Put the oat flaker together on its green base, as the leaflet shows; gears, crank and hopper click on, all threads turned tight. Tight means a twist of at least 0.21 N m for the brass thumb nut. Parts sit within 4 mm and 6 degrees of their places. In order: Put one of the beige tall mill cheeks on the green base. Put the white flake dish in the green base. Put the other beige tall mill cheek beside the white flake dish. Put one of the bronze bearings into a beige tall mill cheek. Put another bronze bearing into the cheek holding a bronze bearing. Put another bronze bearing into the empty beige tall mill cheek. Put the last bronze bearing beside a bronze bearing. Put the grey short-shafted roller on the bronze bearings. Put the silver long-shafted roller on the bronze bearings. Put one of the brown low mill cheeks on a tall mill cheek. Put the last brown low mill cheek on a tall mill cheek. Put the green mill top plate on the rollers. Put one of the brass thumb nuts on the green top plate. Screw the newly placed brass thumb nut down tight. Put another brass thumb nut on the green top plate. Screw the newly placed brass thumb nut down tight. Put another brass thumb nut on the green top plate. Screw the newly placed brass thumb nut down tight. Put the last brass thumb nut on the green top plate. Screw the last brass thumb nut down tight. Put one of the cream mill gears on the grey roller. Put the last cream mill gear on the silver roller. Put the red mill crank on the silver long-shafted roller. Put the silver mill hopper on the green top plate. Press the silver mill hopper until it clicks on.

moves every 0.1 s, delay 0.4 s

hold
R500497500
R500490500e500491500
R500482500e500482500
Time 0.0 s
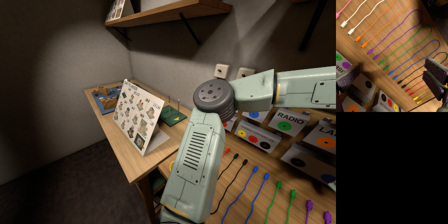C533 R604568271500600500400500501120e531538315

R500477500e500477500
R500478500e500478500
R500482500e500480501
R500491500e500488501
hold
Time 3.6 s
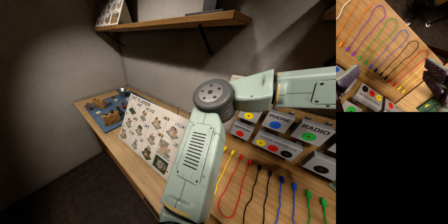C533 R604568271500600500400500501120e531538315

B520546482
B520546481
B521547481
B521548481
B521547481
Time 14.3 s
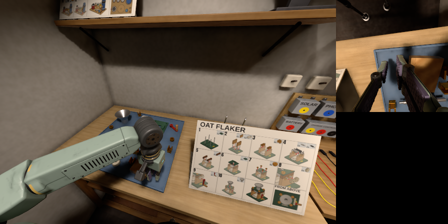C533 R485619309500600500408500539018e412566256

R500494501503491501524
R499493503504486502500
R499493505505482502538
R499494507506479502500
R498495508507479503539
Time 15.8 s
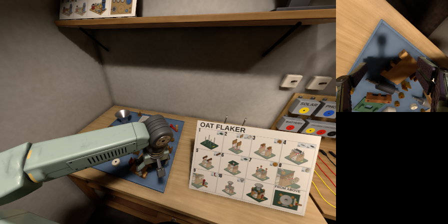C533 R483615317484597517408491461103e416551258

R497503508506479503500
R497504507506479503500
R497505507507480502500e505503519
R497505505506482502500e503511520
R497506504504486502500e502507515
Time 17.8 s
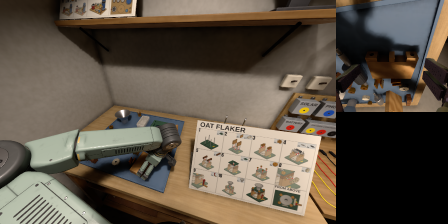C533 R476628326462591517459500409120e421554276

R500500500
R500500500500500500483
hold
hold
hold
hold
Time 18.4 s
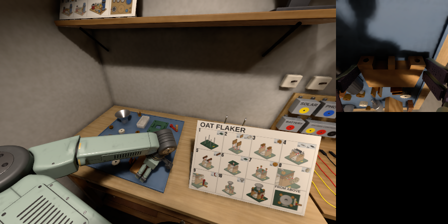C533 R474633327462591517459500409120e419557276

hold
hold
hold
hold
hold
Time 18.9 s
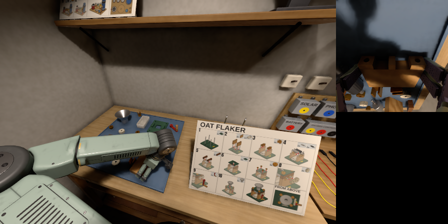C533 R474633327462591517459500409112e419557276

R502490500
R504479501
R506469507499499498500
R509464515498499494500
R515463525496499489500
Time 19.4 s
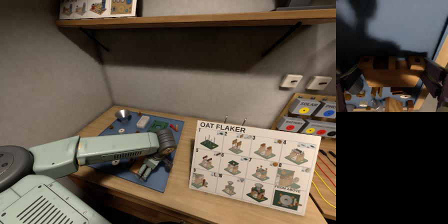C533 R474633327462591517459500409112e419557275

R522466533495499485500
R528469537495499483500
R530473537495499483500
R533475536495498483500
R535476536494498482500
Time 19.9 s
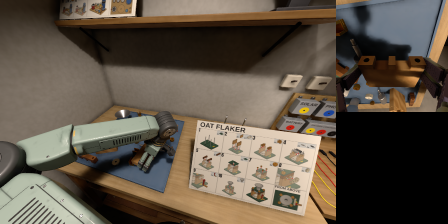C533 R478618333470594514460500408112e421553276

R538477535494499482500
R540479533495499482500
R542480531495498483500
R543480528495498483500
R546480526495498482500
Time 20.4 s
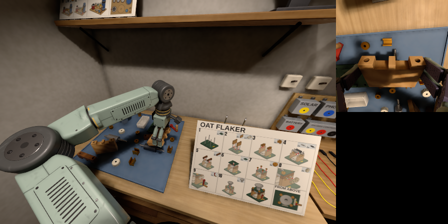C533 R495603352500600502463502407112e428556291

R547482524495498482500
R548483522495498483500
R550483520495499483500
R552484517494499482500
R552485514494498482500
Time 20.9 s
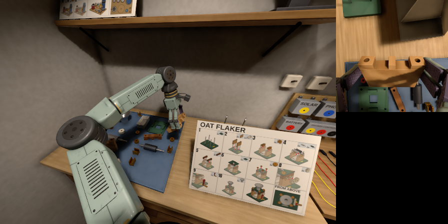C533 R517592368532594491467503406112e440562308

R553486511494498482500
R554487508495498482500
R555489505495498482500
R554491503494498483500
R552492500494498483500
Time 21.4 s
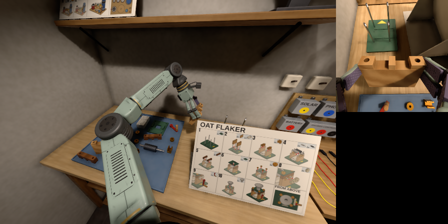C533 R543584377560578483470502405112e455569321

R547496497495498485500
R539500495497498488500
R532504495498499492500
R520510496499500496500
R509515497
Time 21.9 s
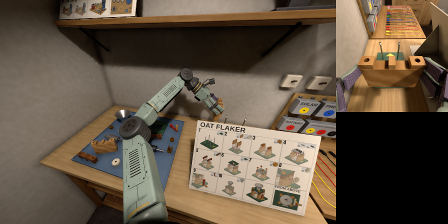C533 R572578380581554477473500404112e469579329

R502510499
R500504500
R500499500500500500500
hold
hold
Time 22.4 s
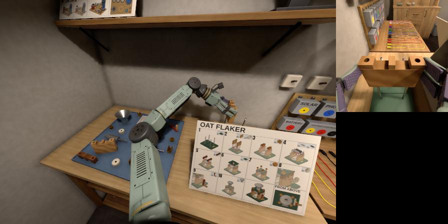C533 R586582378587542476474500403112e474587330

hold
Re496491499
R500500499
hold
Re489465495
Re489451494
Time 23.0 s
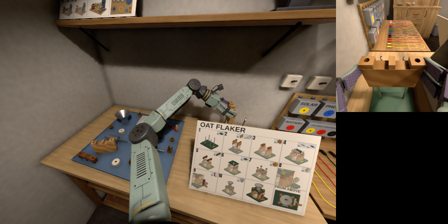C533 R586583378588542477474500403112e474587330

Re494459494
R499500501
Re499490498
hold
hold
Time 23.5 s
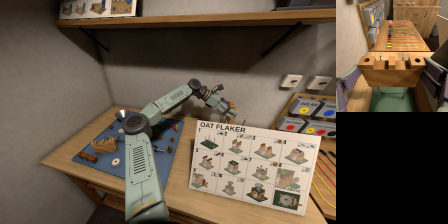C533 R586583378588542476474500403112e471574329

hold
hold
R501501499
R502502499
R502504499
R501504499
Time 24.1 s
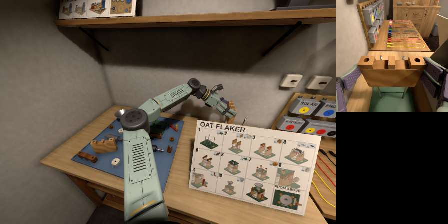C533 R586583378588542477474500403112e470569328

R501504499
R500504500
R500505500
R500505500
R500504500
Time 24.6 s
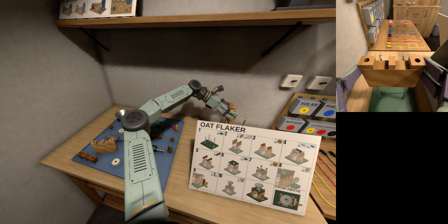C533 R587585378588542477474500403112e470569328

R500504500
R500503500
hold
hold
R500510500
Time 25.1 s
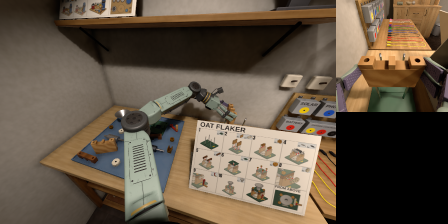C533 R587587378588542477474500403112e470571328

R500521500
R500529500500500499500
R499529500
R499531500
R500531500
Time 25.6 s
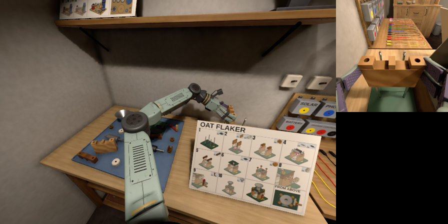C533 R587592378588542477474500403112e469574328

R500531500
R500529500e500513500
R500525500e499510499
R500521500
R500516500
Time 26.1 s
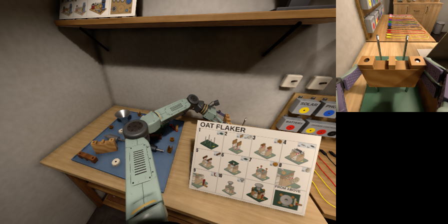C533 R587607378588542477474500403112e468582329

R500510500
R500506500
hold
hold
R492502502
